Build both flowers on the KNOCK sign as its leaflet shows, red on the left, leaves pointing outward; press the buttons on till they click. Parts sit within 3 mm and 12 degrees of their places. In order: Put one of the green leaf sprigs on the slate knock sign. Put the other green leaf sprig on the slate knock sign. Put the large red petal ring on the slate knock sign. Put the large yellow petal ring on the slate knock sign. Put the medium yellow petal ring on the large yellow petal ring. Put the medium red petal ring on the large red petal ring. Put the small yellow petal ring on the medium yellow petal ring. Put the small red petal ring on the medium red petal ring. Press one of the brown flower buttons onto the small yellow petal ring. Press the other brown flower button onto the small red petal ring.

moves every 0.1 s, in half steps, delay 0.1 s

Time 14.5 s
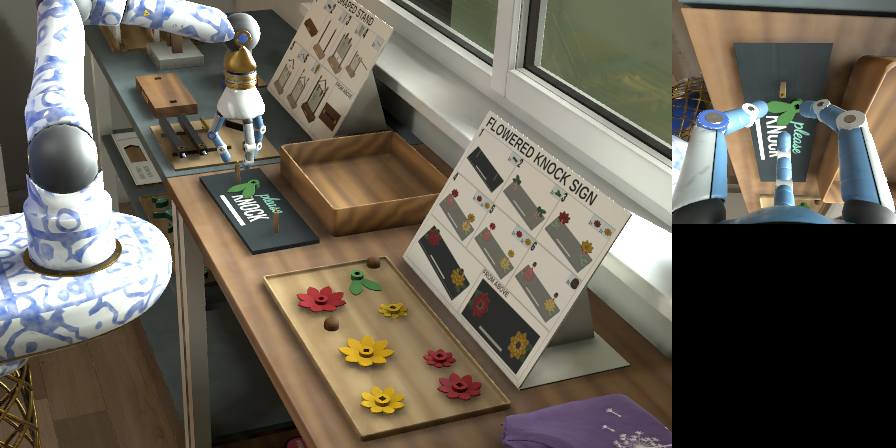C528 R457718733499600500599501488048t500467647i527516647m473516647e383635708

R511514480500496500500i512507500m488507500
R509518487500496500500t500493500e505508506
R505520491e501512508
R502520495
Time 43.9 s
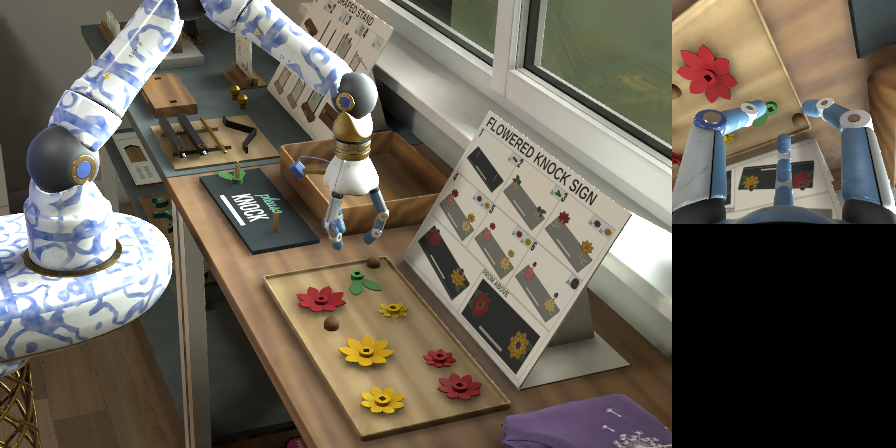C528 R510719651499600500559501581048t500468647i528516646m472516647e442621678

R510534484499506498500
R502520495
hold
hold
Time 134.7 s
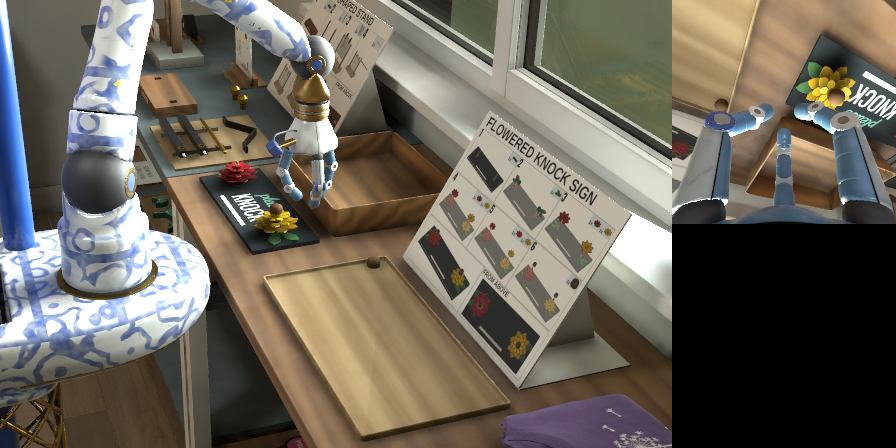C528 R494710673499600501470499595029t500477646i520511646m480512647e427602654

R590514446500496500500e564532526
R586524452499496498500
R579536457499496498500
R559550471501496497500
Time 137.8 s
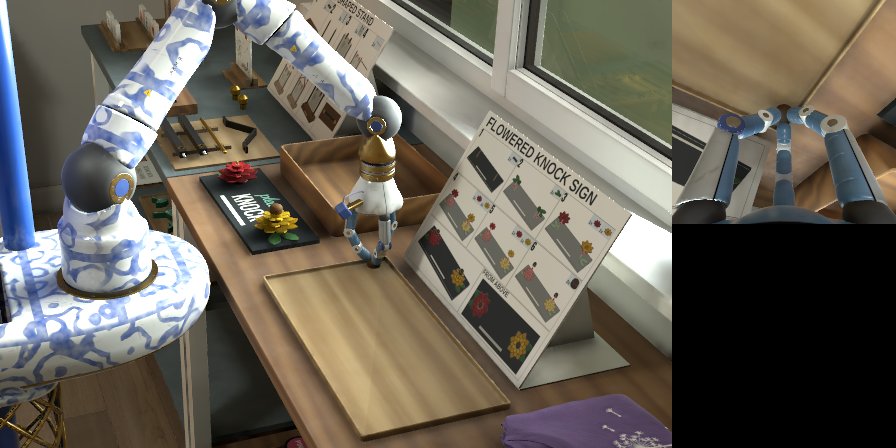C528 R520730658500600500465500594010t500488646i511506646m488507646e455619663

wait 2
R500500496
R499500492
R499500487i498499499
R501500487
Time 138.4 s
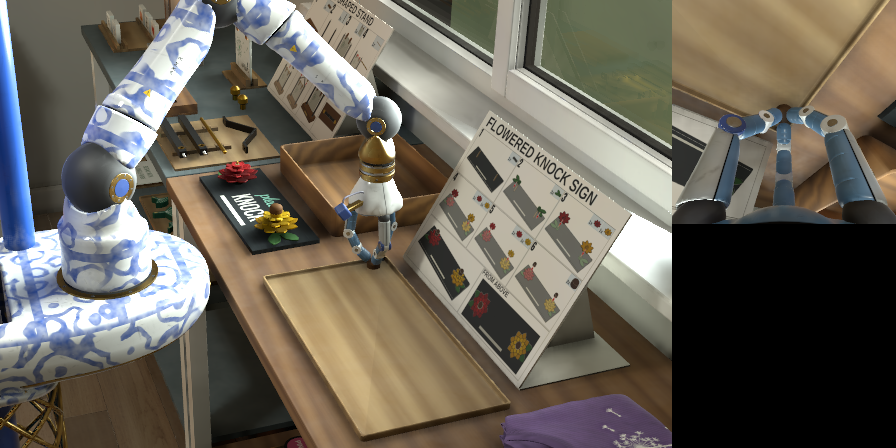C528 R520730657500600500465500594009t500489646i511506646m488507646e455619663

R501500487
R499500487
R499500492
hold
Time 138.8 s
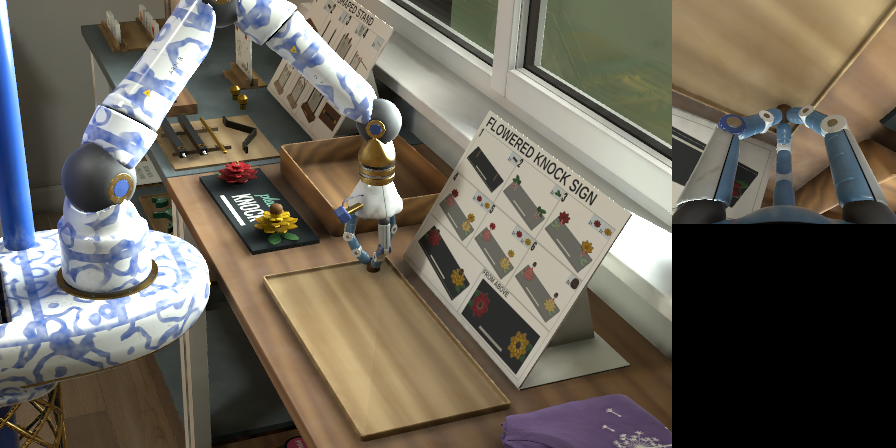C528 R520730655500600500465500594009t500489646i511506646m488507646e456618661

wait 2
Rt500498501i501500500m499500500
R500498500t500493501i505503500m495503500
Rt500490501i508505501m493504501
Rt500491501i508505501m493504501
Rt500495500
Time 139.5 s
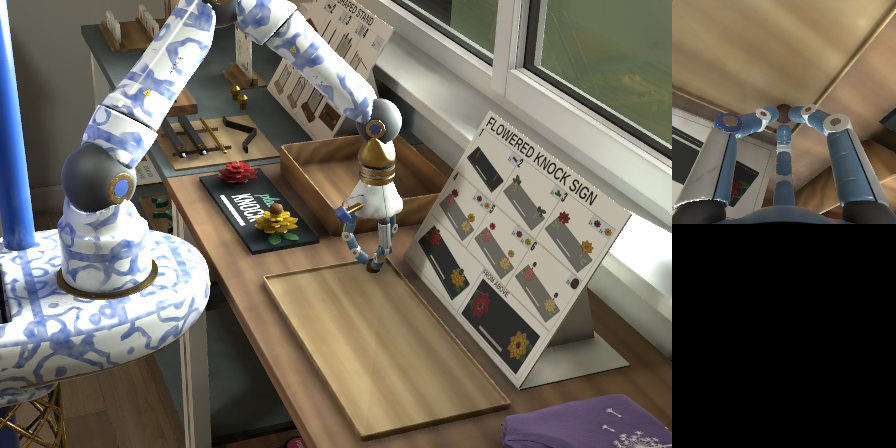C528 R520729654500600500465500594019t500482647i515508646m485509646e456618661

hold
hold
hold
R499496498
R499494498
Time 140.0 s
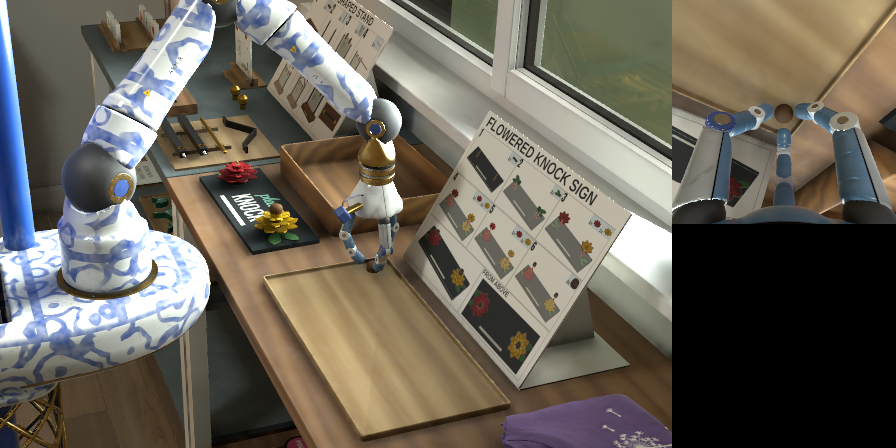C528 R520729654500600500465500594029t500478647i520511647m481511647e456618661

R500492500
R500492500
R500494500
hold
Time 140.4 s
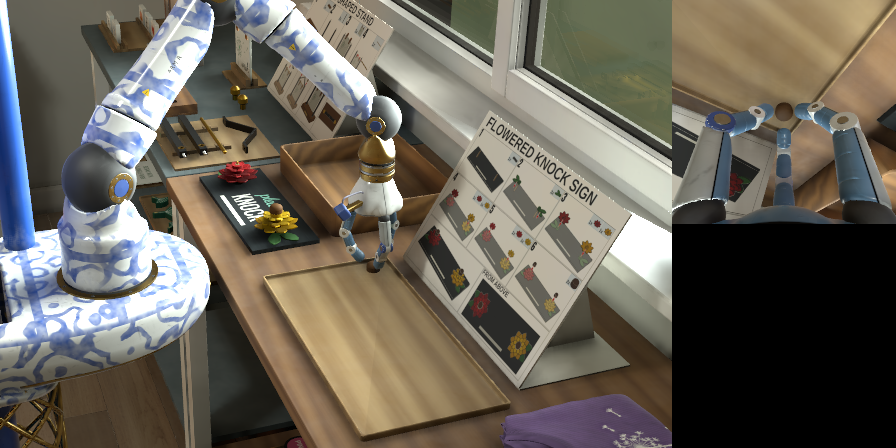C528 R520728654500600500465500594029t500478647i520511647m480511647e455617661

hold
R501506502
R501514502
R501516502
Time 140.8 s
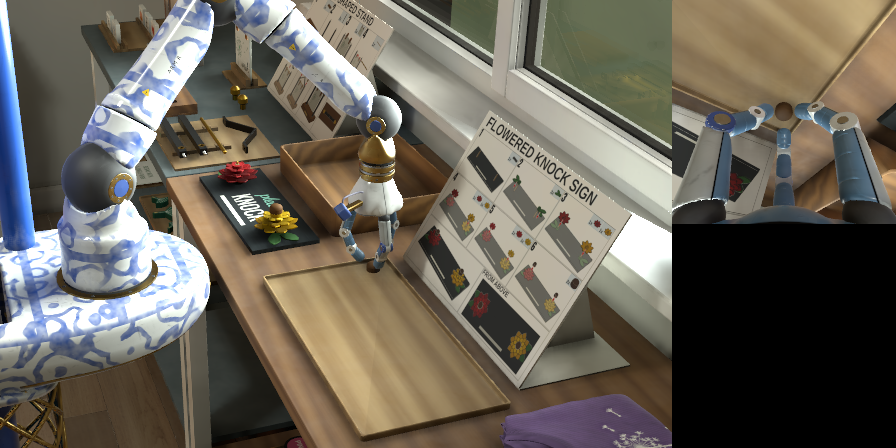C528 R520729655500600500465500594029t500478647i520511647m480511647e455617661

R500514500
R502512499502500499500
R502508499
hold
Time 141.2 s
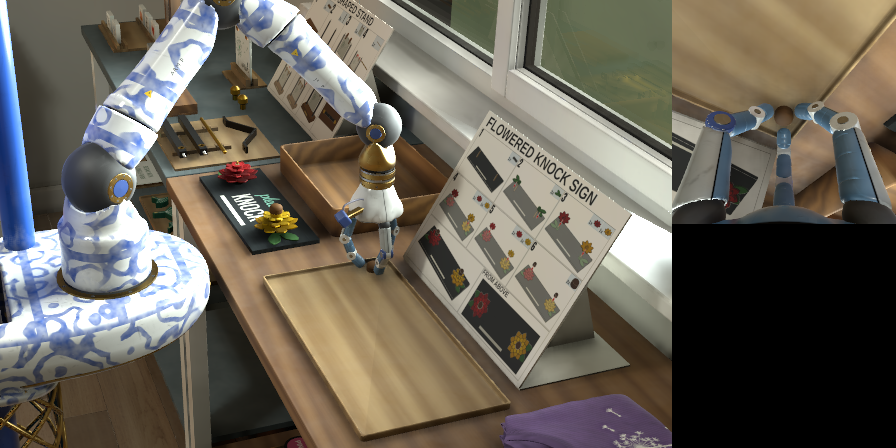C528 R520732655500600500465500594029t500478647i520511647m480511647e457619661

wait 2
Rt500505500i495497500m505497500
hold
Rt500505500i495497500m505497500
Rt500503500i497498499
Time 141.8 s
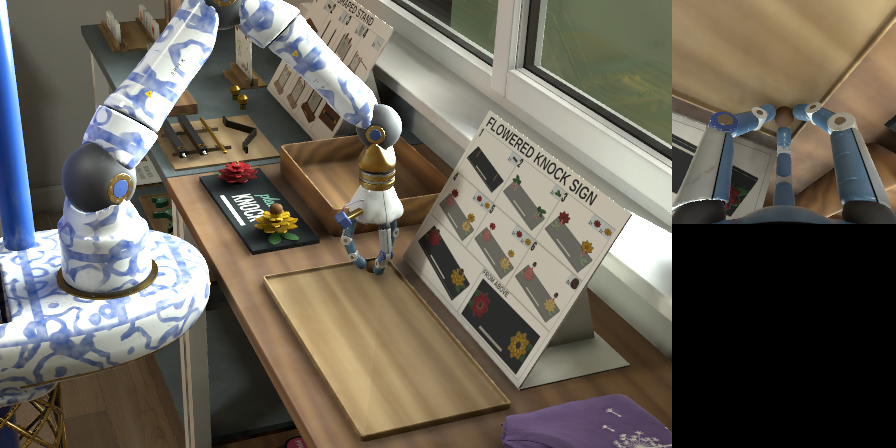C528 R520732655500600500465500594022t500481647i517510647m483509647e457619661

Rt500506497i491495495m508495495
Rt500512494i484491491m516491491
Rt500516492i479488487m521488487
Rt500515492m520489488
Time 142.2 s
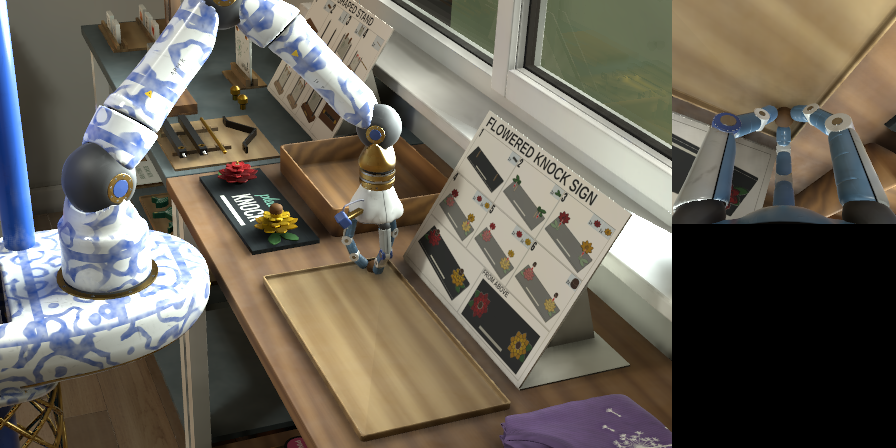C528 R520732655500600500465500594018t500483646i515509646m485508646e457619661

Ri481489488m519490488
hold
hold
R500480500
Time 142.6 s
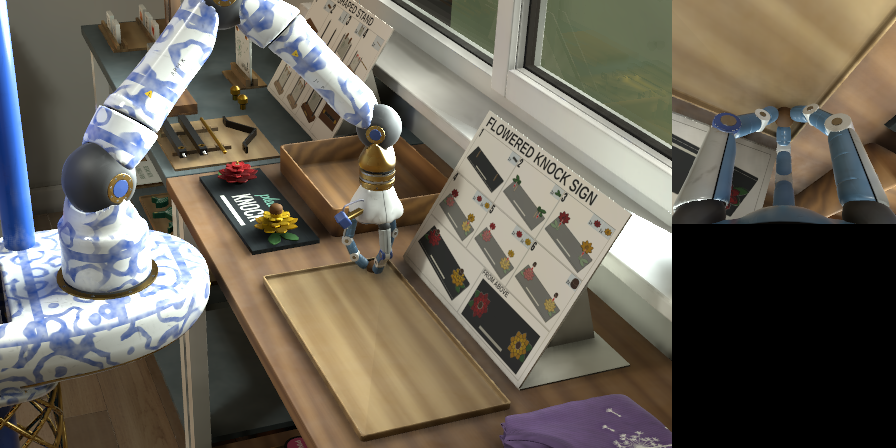C528 R520732655500600500465500594017t500484646i515508646m486508646e457619661

R496458502e478484499
R489440509
R478434525
R463434545
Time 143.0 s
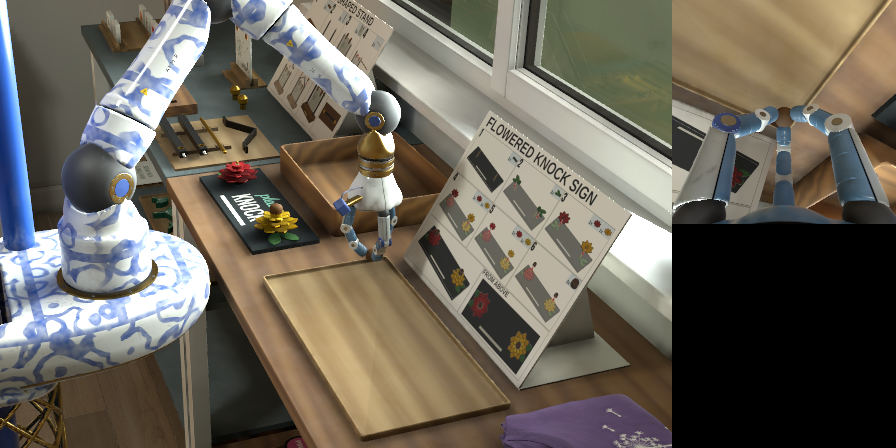C528 R519724655500600501465499594017t500484646i515508646m486508646e453615661

R448442563
R438456576e434476506
R434470583
R431484586
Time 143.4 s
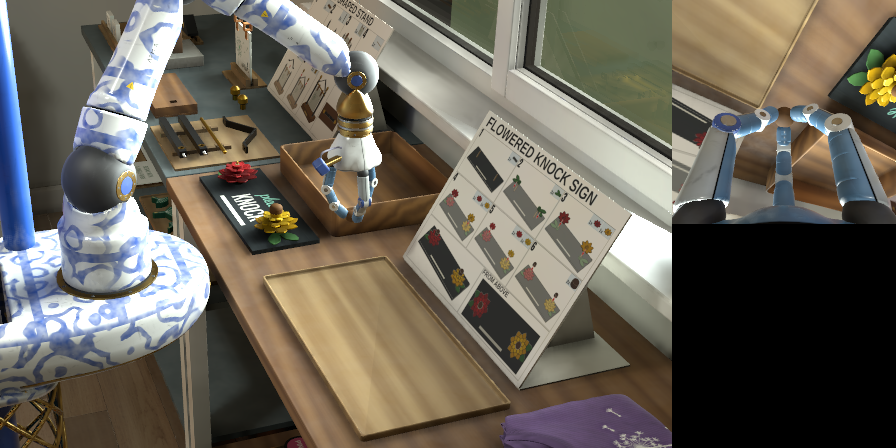C528 R509712668500600501465499594017t500484646i515508646m486508646e439608660

R430494589
R431502591e457502522
R431504591
R430504589
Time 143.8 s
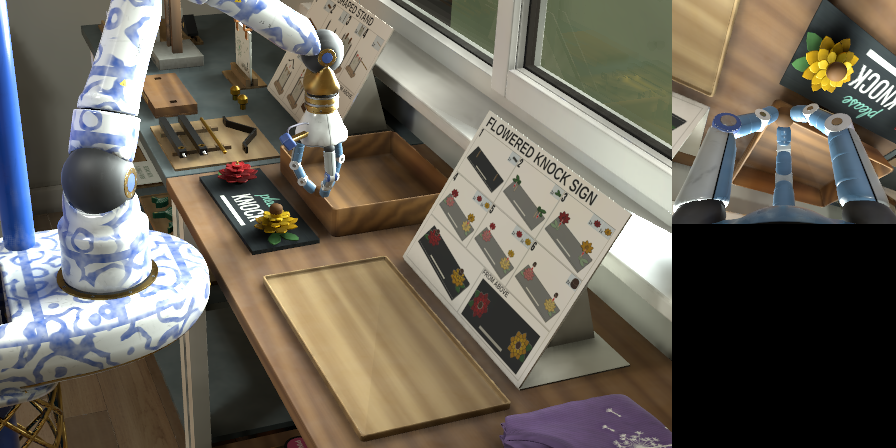C528 R495710686500600500465500594017t500484646i515508646m486508646e429607662

R431500586
R432498588e462512524
R430496589e462514528
R430500587e465518529
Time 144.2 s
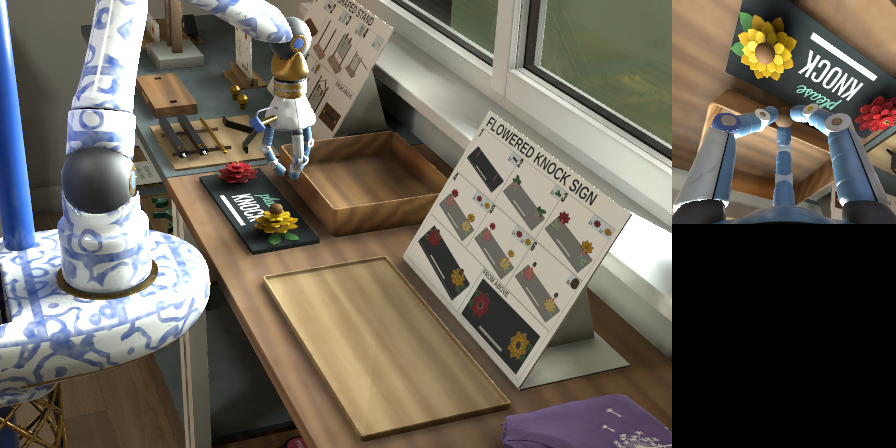C528 R480711705500600500465500594017t500484646i515508646m486508646e420608667

R430504587
R431512586
R434518583500500500500
R443524572
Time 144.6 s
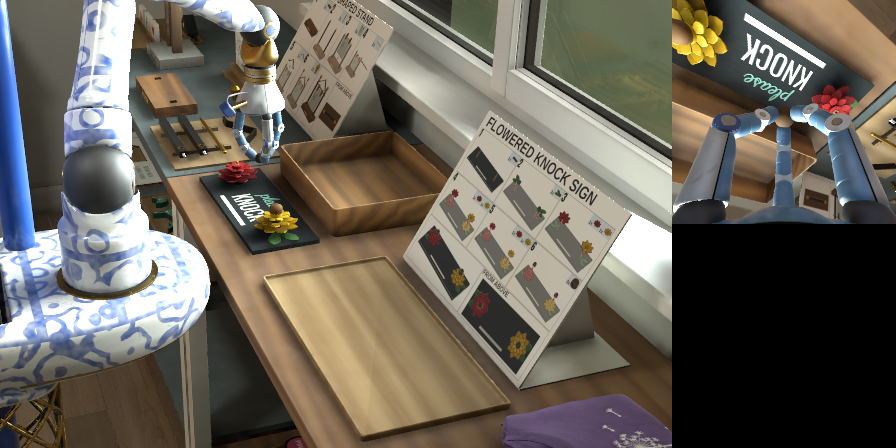C528 R465711724500600500465500594017t500484646i515508646m486508646e413613673

R453524561
R465522544e485526524
R476518529e489520518
R489510514e495508509
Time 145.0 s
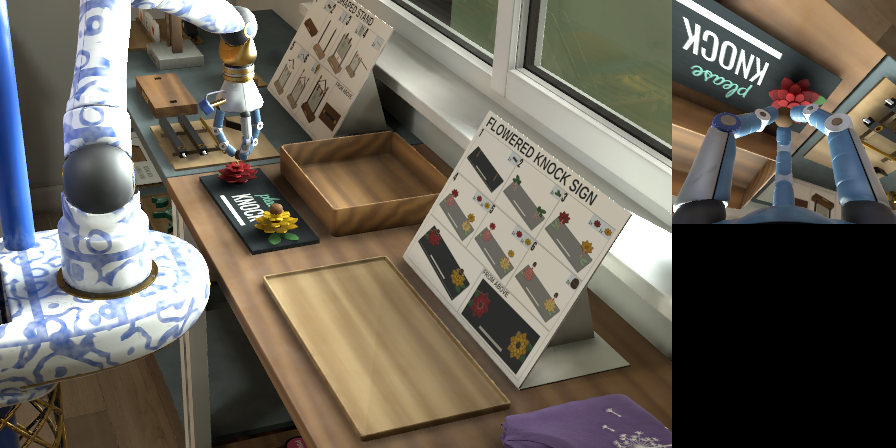C528 R455716737500600499465501594017t500484646i515508646m486508646e409619680

Re499500503
hold
R499500498501500502500
hold
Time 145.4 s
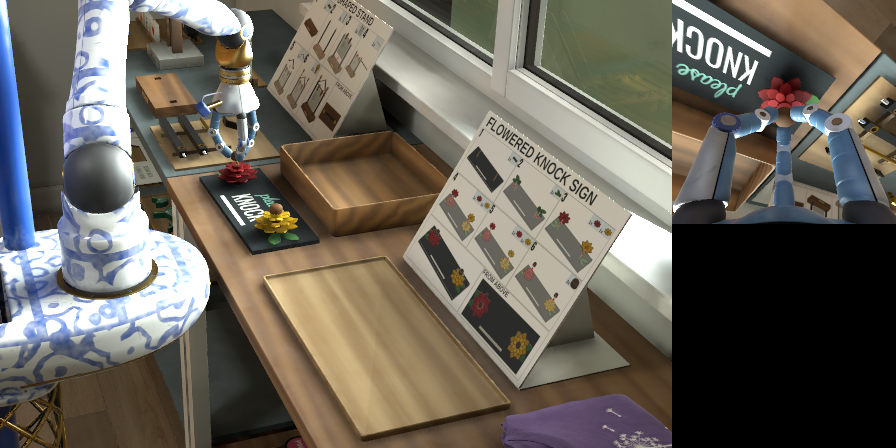C528 R454718739500600500465500594017t500484646i515508646m486508646e408620681

hold
R500502500
R500506500
R502508499
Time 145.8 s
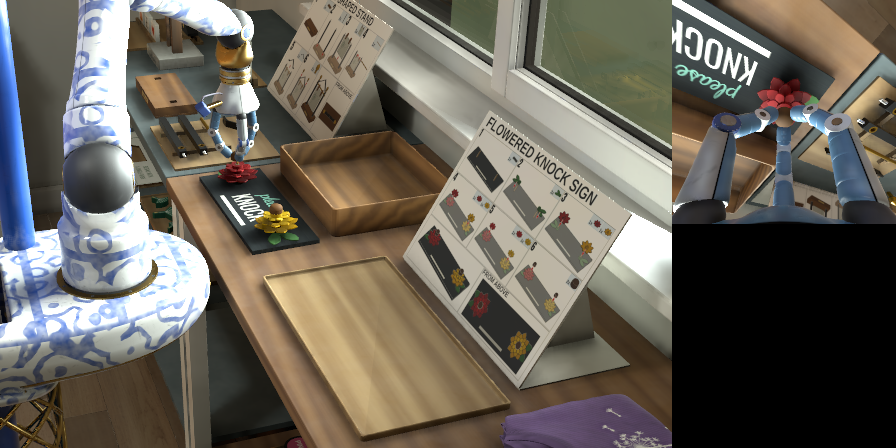C528 R453718739499600500465500594017t500484646i515508646m486508646e409620681

R502508499
R500510500
R500510500
hold
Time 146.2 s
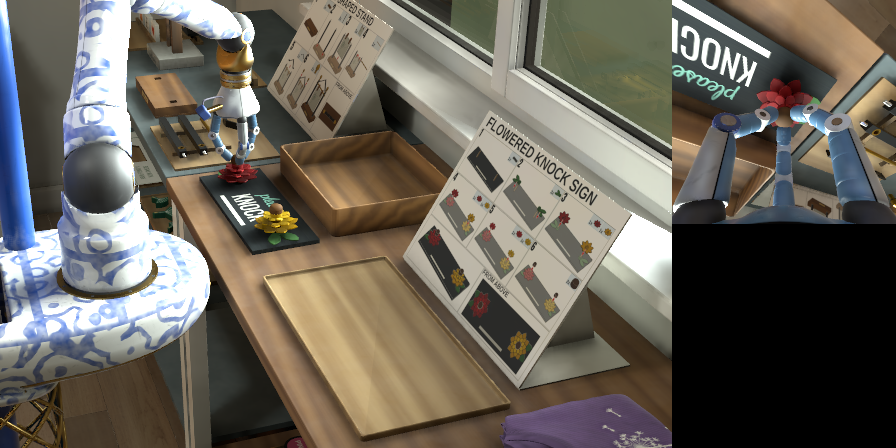C528 R454720739499600500465500594017t500484646i515508646m486508646e409621682

hold
R500506500
R500508500
R500510500
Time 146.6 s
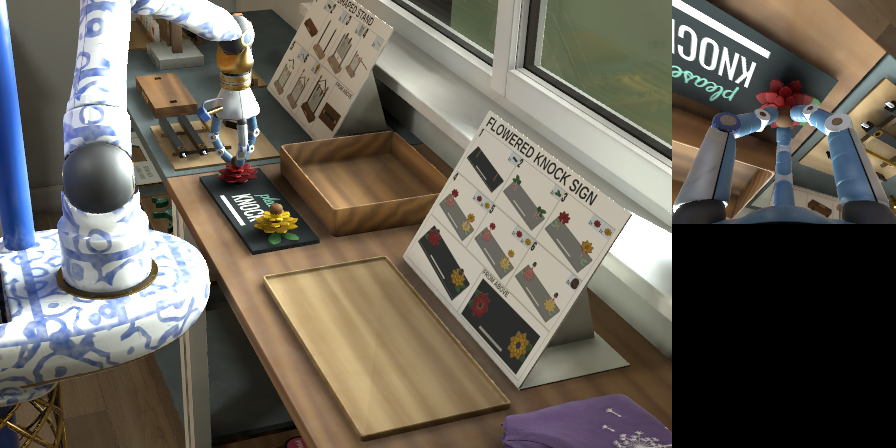C528 R454721739499600500465500594017t500484646i515508646m486508646e409621682

R500510500
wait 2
R500504500i481488488m519491489
R500498500
R500496500
R499494498
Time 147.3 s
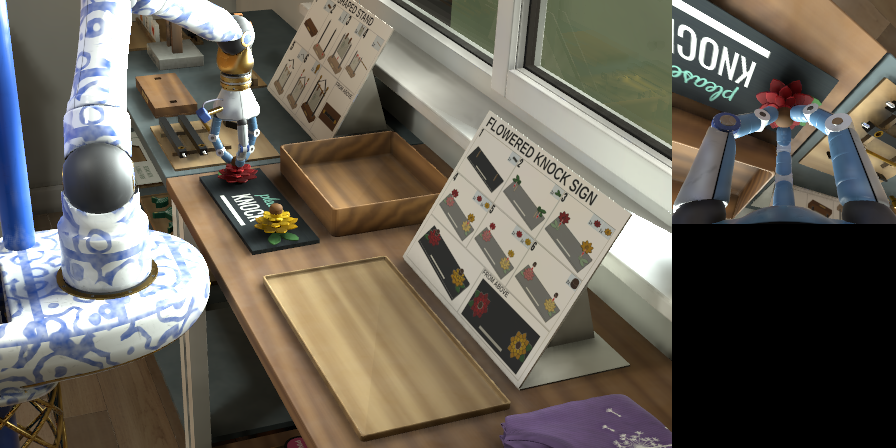C528 R454721739499600500465500594017t500484646i515508646m486508646e409621682

R499492498
R500494500
hold
Rt500506497i487493492m512494493
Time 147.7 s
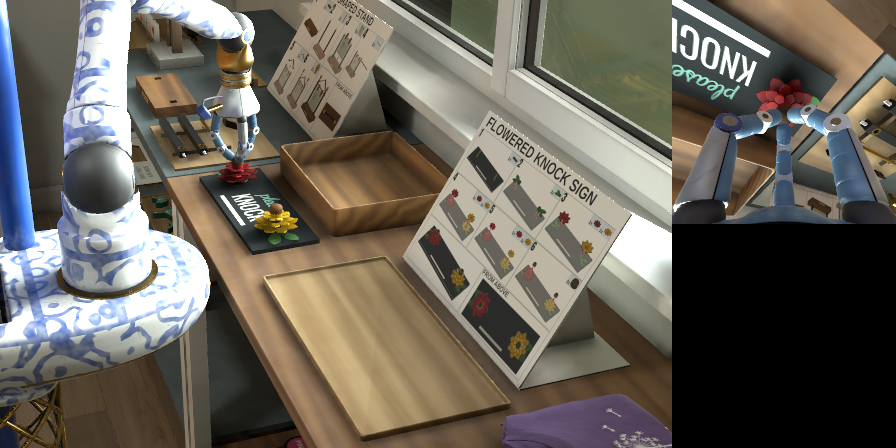C528 R454720739499600500465500594010t500489643i512506645m489507645e409621682

Rt500503499i492496496m508497496
Rt500501500i497498499m503499499
Rt500499500i501500500m499500500
Rt500499500i501501500m499501500
Rt500498500i502501500m498501500
Rt500497500i502502500m497502500
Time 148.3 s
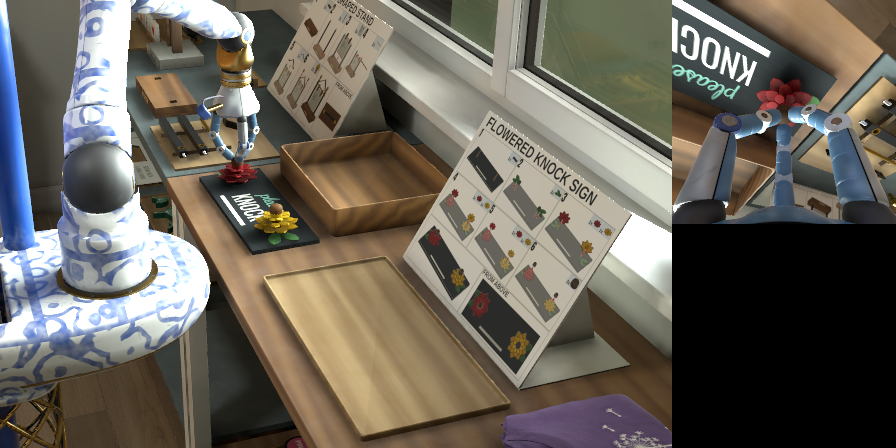C528 R454719739499600500465500594012t500487643i513507645m488507645e409621682

Rt500496500i504502500m496502500
hold
Rt500497500
hold
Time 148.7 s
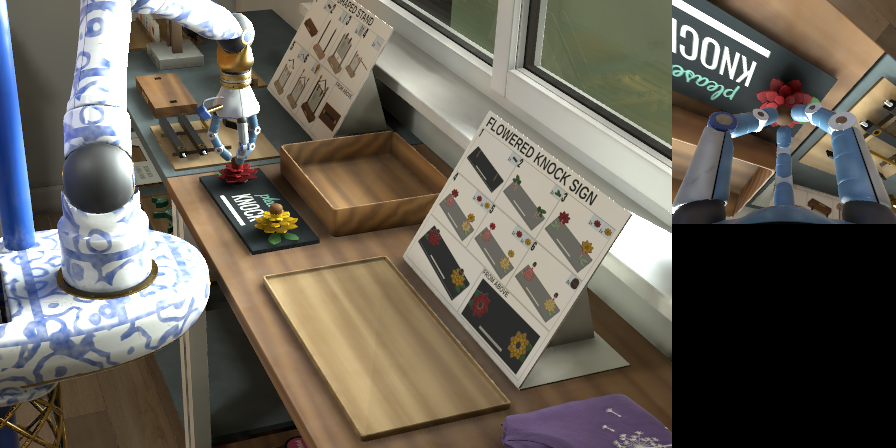C528 R454720739499600500465500594020t500483643i517509645m484509645e409621682

Rt500500501
Rt500498502i501501501m498501501
Rt500497502i502502501m497502501
Rt500496502i502502502m497502502
Rt500497501
R499498498t500495501i504502501m496502501
R499486498t500490500i508505500m492505500
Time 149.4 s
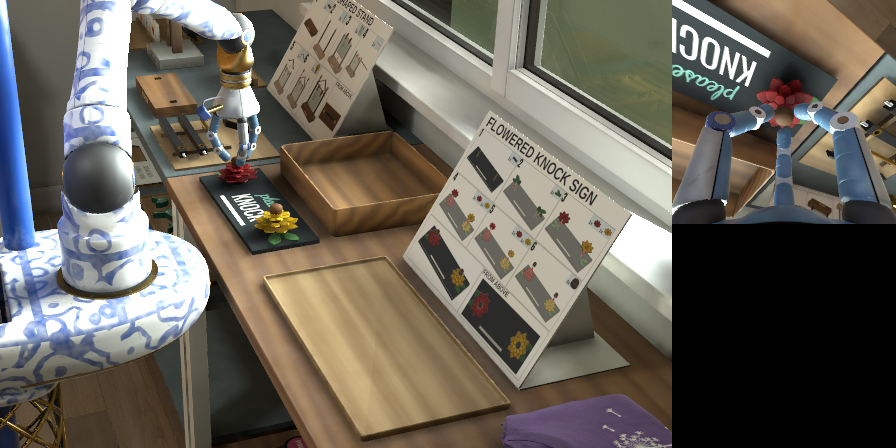C528 R454720739499600500465500594029t500478646i520511647m480511646e409621682

R500474500t500485500i512507500m488507500
R500472500i511506500m489506500
R499472498i507504500m493504500
R499454492
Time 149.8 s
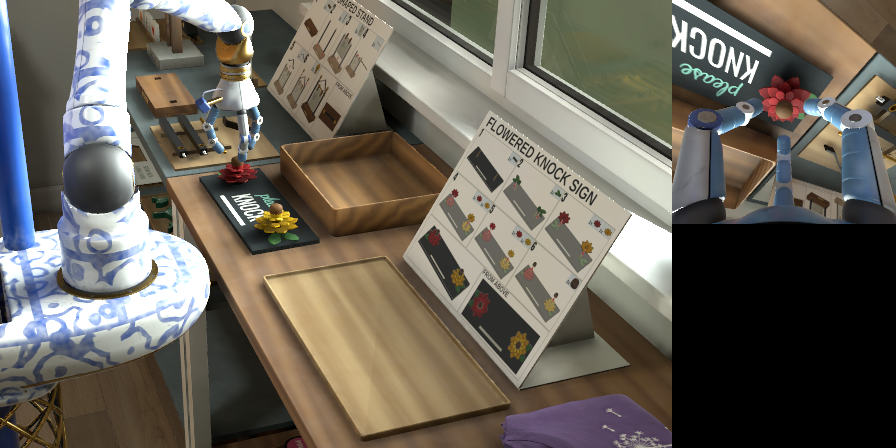C528 R454715739499600500465500594056t500464646i531518647m469518647e409619680

R494430483e490472467
R488420464e484460450
R482424447
R478434431
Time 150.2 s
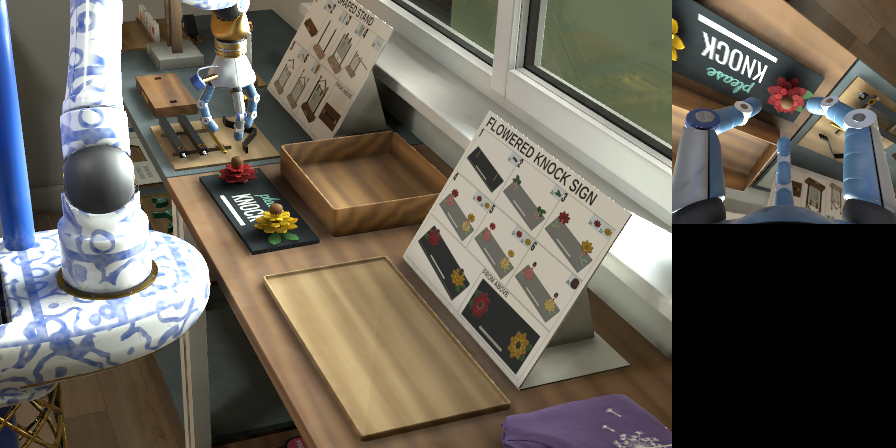C528 R452701733499600500465499594059t500463646i533519647m467519647e407613673

R475444426
R478460431
R482476447
R490488469
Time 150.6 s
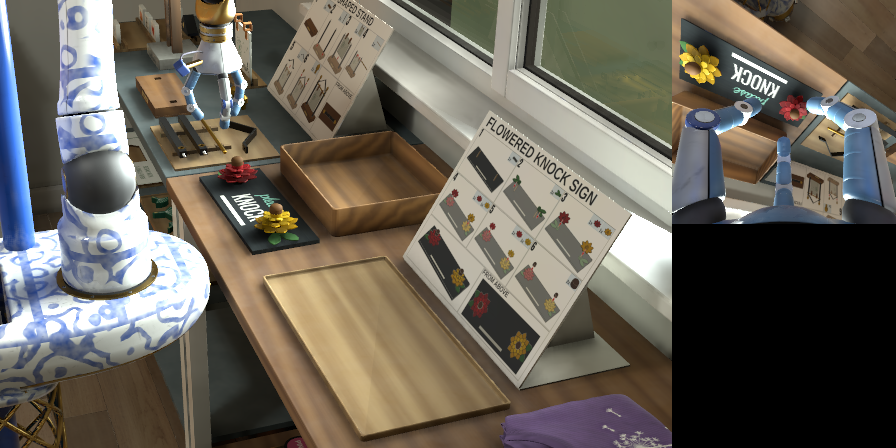C528 R447691719499600501465499594060t500463646i533519647m467519647e406602655

hold
hold
hold
R501504508t500504500i495498500m504498500
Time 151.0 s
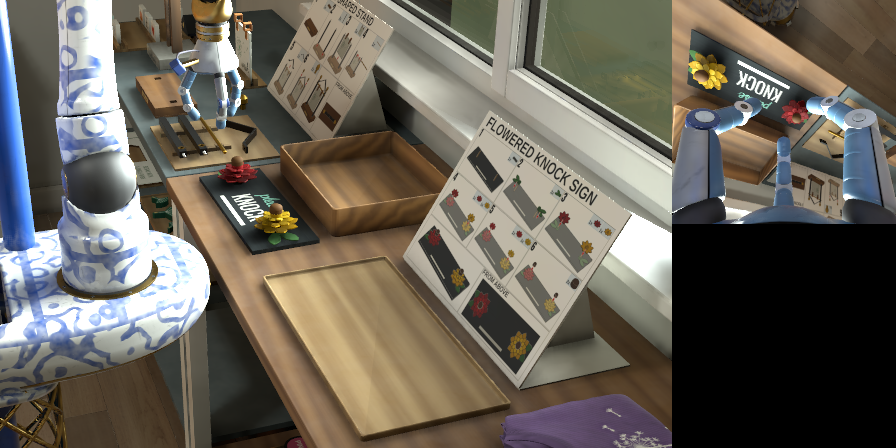C528 R446690717499600500465500594060t500463646i533519647m467519647e407600651

R506508519
R510516533t500504500i495497500m504498500
R515522544t500504500i496497500m504498500
R519534551t500504500i496497500m504498500e494534564
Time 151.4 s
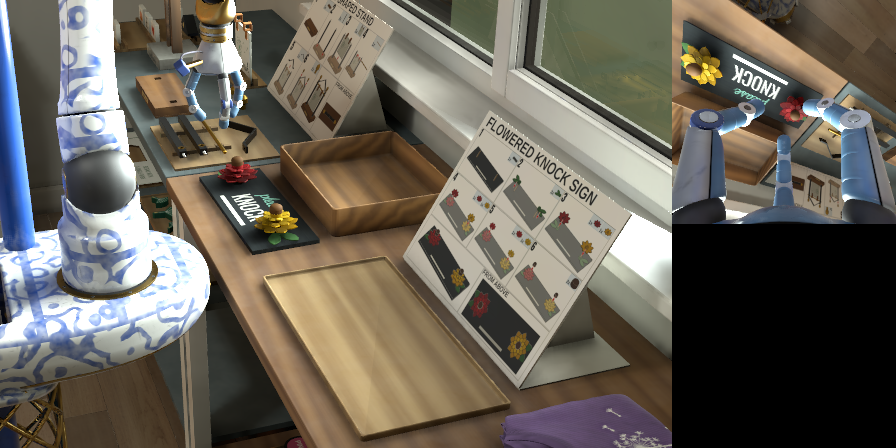C528 R448692722499600499465500594050t500467646i528516647m471517646e406602656

R518542553t500504500i496497500m504498500
R517548552t500504500i495498500m504498500
R516550545t500504500i495498500m504497500
R513550538t500504500i495498500m504497500
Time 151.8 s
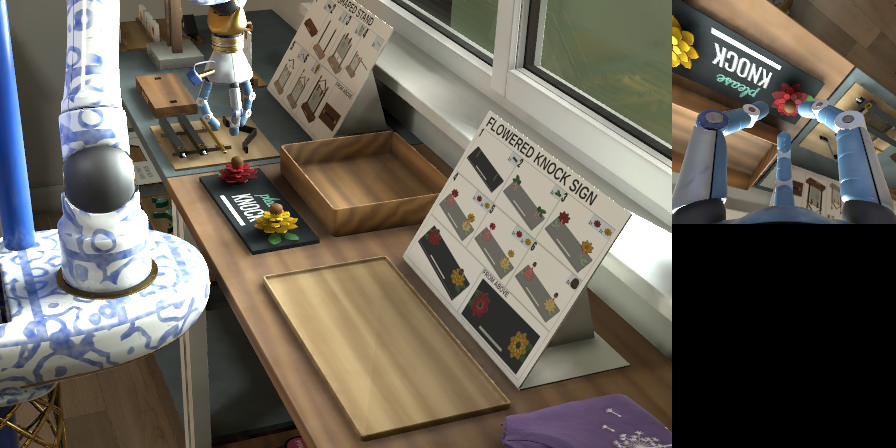C528 R451701733499600499465501594039t500472646i523513647m476514646e406610670

R509548529t500504500i496497500m504497500
R506544519t500504501i496497500m504498500
R504538514t500504501i496497500m504498500
R501528506t500504500i495497500m504498500
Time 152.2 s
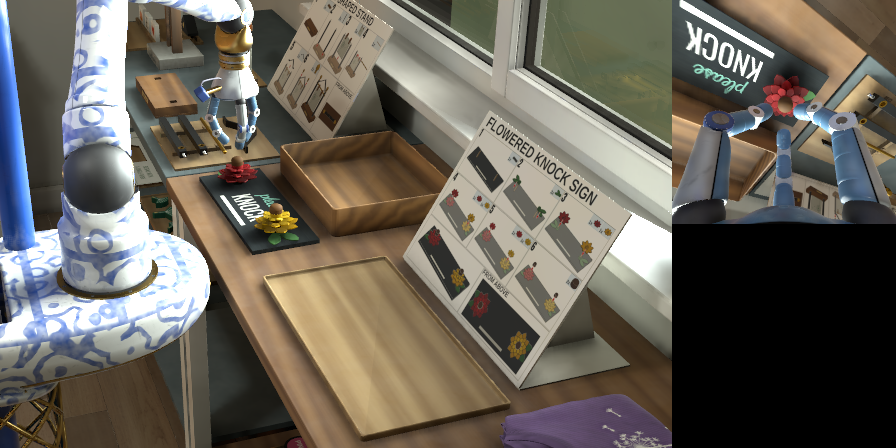C528 R453711738499600499465500594028t500477647i518510647m480511647e409617678

R501520502t500506500i495497500m504498500
Rt500506500i495497500m504498500
R500504500t500505500i495497500m504498500
Rt500506500i495497500m504497500
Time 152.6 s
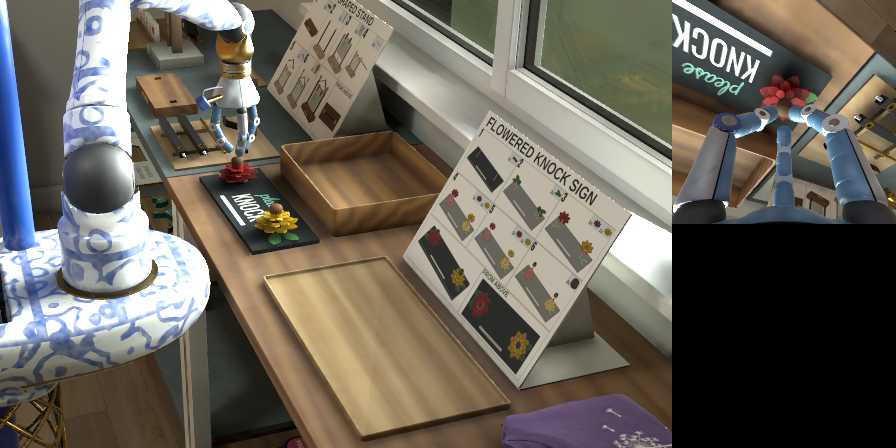C528 R454715739499600500465500594016t500484647i513507647m485509647e409619680

Rt500505500i495497500m504497500
Rt500505500i495497500m504497500
Rt500506500i495497500m505498500
Rt500506500m505498500
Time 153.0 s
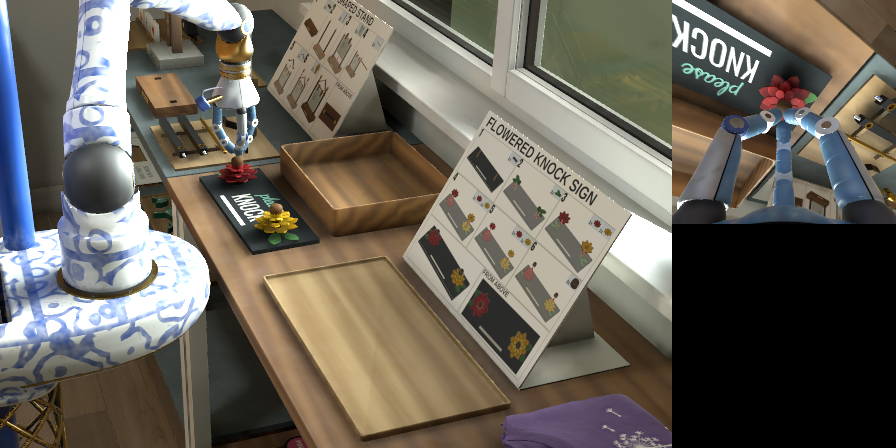C528 R453715739499600500465500594004t500490647i507504647m489506647e409619680

R500508500t500505500i497498499m505497500
R502516499t500504499m505497500e495510509
R502518499t500505497i494496496m505497497
R500514500t500506497
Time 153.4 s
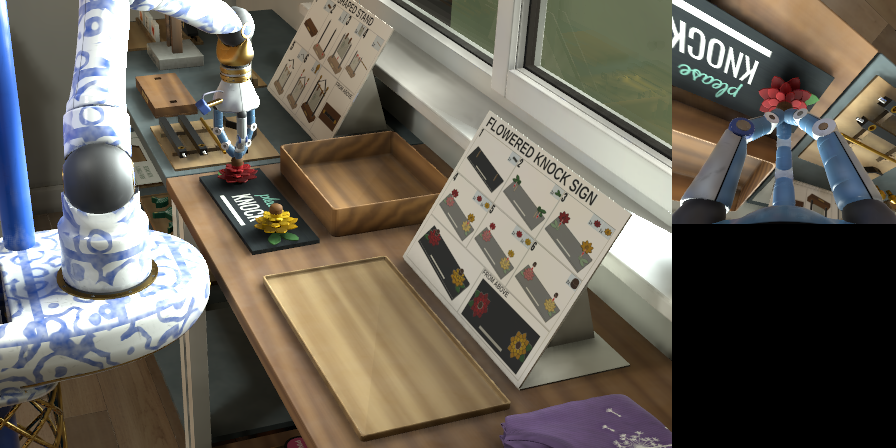C528 R454717739499600500465500594000t500493648i506504648m493504648e409620681

R500516500i492495496m506497496
R502520499i492495497
R502522499t500506497
R502524499t500509496i489494495m509496495
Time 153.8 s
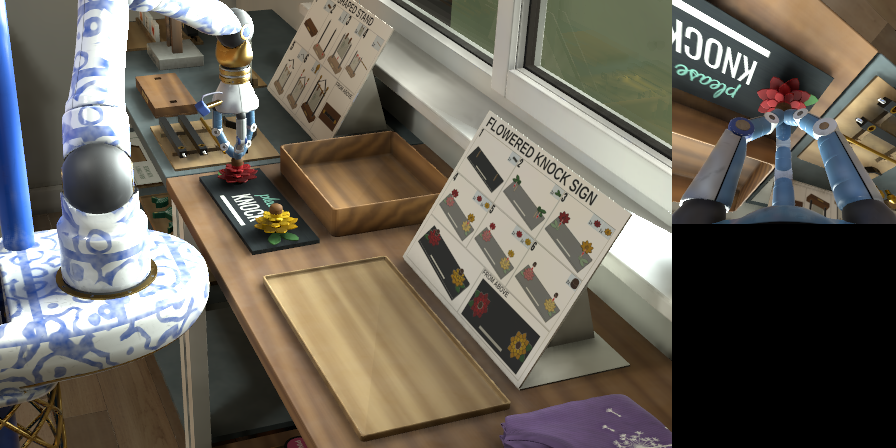C528 R453717739499600501465499594000t500493648i505503647m492504647e409620681

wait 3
R502516499t500507496i491495496m508496496
R502508499t500501498i497498498m504499498
R502502499t500495499i504502499m498502499
R502494499t500493499i507503499m496503499
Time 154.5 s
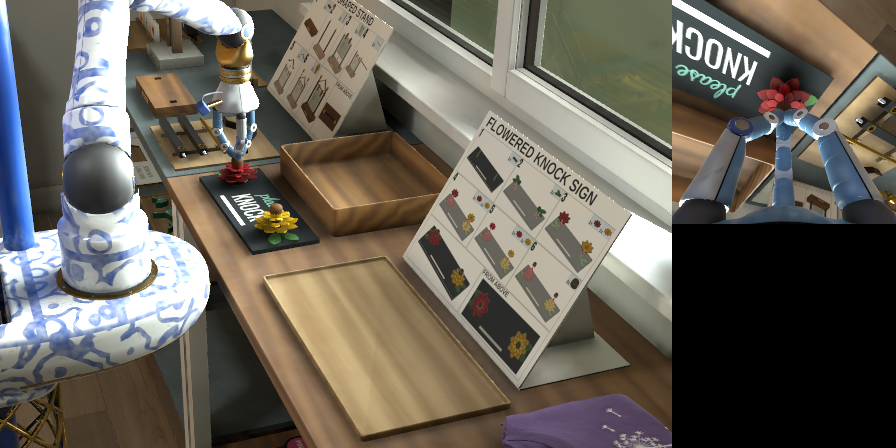C528 R453717739499600500465500594000t500492647i506504647m492504647e409620681

R502488499i507504500m496503500
R500484500i504502501
R500490500
hold
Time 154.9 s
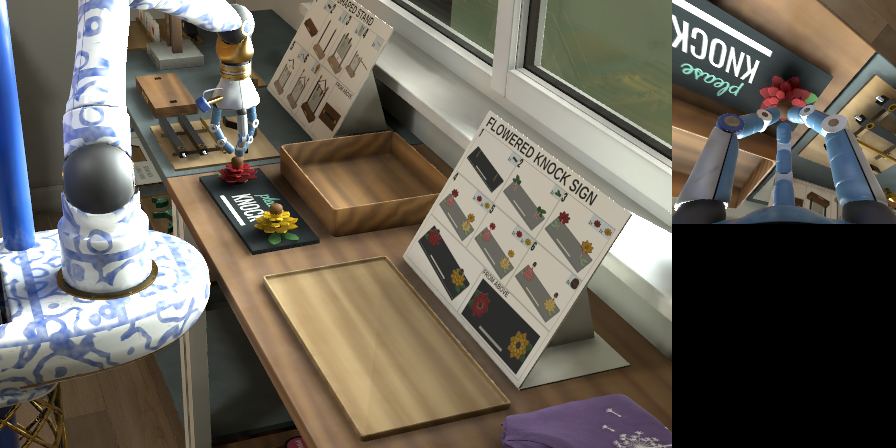C528 R454715739499600500465500594012t500486646i512507647m488507646e409619680

hold
R499486498t500497500i503502500m497502500
R498470495t500492500i507504500m492504500
R494450483t500487500i512507500m488507500
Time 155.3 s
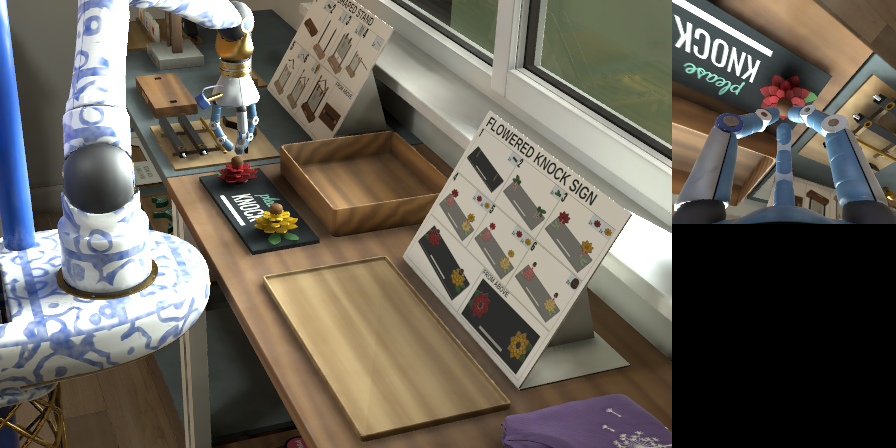C528 R453713738499600500465500594015t500484646i513508647m487508647e409619680

R491436471t500483500i515509500m485508500
R485428456t500482500i516509500m484509500e484458446
R481426443t500487500i512507500m488507500
R478432431
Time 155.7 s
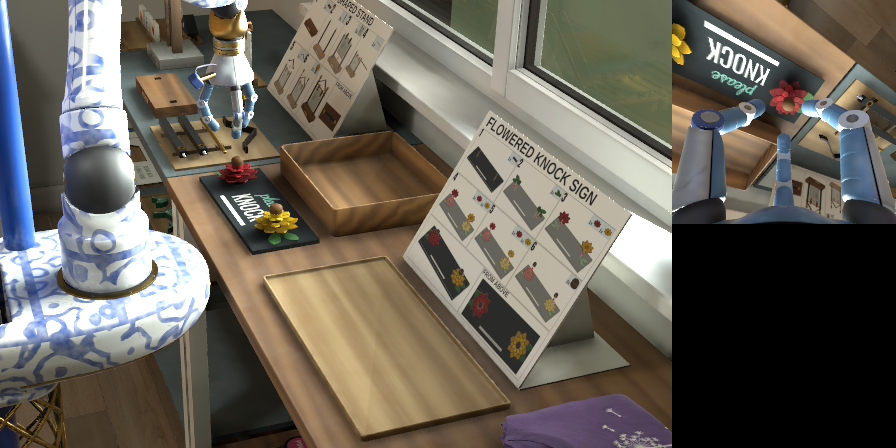C528 R451700731499600501465499594054t500464646i530517647m470517647e407611671

R478440427
R478452431497500499500
R480464441
R486476456
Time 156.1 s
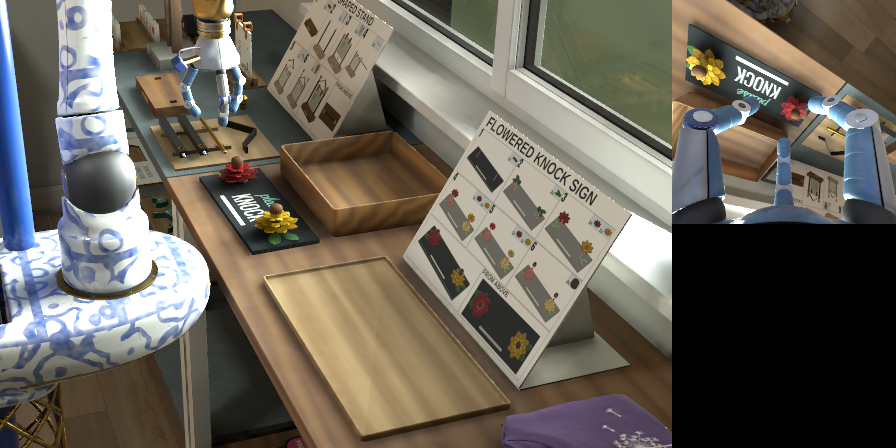C528 R446688717500600501465499594064t500460646i534520647m465520647e406601653

R491486471
R496494486
hold
hold
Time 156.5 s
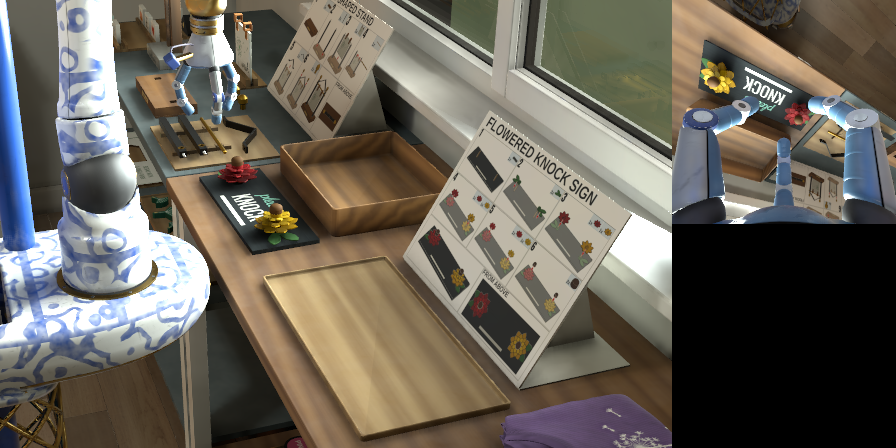C528 R445685712500600500465500594064t500460646i534520647m465520647e409597644

hold
hold
hold
hold
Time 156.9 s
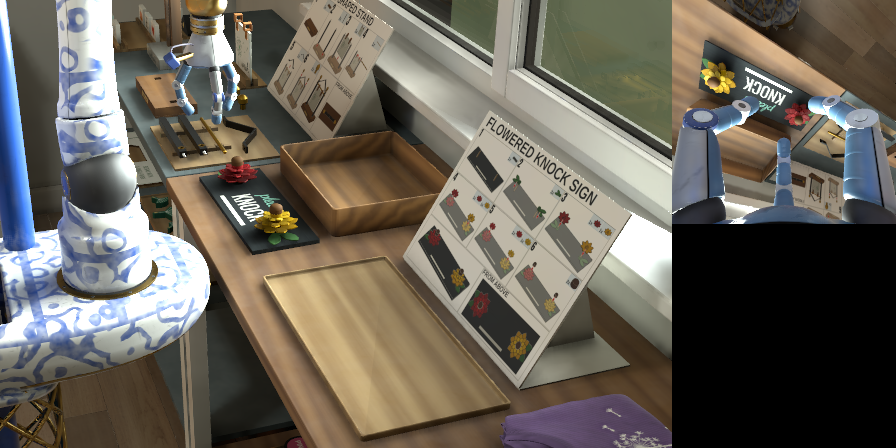C528 R445685712500600500465500594064t500460646i534520647m465520647e408597644

hold
hold
hold
hold
